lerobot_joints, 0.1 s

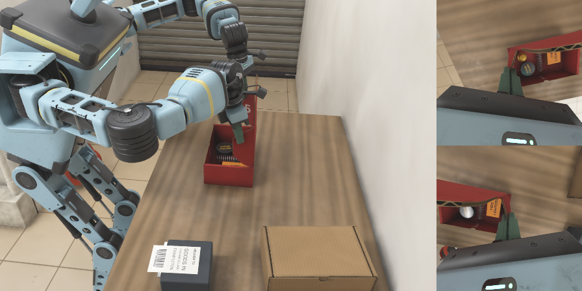R joints 116 32 -86 95 83 -85 39, 563 -129 191, 20 7 -98, 40 -92 2, 2. L joints 130 31 -105 96 94 -73 38, 561 129 198, 21 -8 -97, -44 -90 -2, 2. Torso joints 428. Base. Camera 605 -1029 799, -9 81 -58, 99 12 1
{"right_j1.pos": 115.6, "right_j2.pos": 32.0, "right_j3.pos": -86.3, "right_j4.pos": 95.0, "right_j5.pos": 82.9, "right_j6.pos": -85.4, "right_j7.pos": 39.4, "right_grip.pos": 2, "left_j1.pos": 130.2, "left_j2.pos": 31.4, "left_j3.pos": -105.1, "left_j4.pos": 95.9, "left_j5.pos": 94.1, "left_j6.pos": -72.6, "left_j7.pos": 37.7, "left_grip.pos": 2, "t1.pos": 428.0, "forward.pos": 0.0, "left.pos": 0.0, "turn_left.pos": 0.0}

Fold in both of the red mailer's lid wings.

{"right_j1.pos": 116.7, "right_j2.pos": 31.4, "right_j3.pos": -87.9, "right_j4.pos": 98.2, "right_j5.pos": 80.5, "right_j6.pos": -84.7, "right_j7.pos": 51.8, "right_grip.pos": 0, "left_j1.pos": 132.1, "left_j2.pos": 30.7, "left_j3.pos": -107.2, "left_j4.pos": 98.9, "left_j5.pos": 91.7, "left_j6.pos": -70.8, "left_j7.pos": 50.6, "left_grip.pos": 0, "t1.pos": 426.8, "forward.pos": 0.1, "left.pos": 0.0, "turn_left.pos": 0.0}
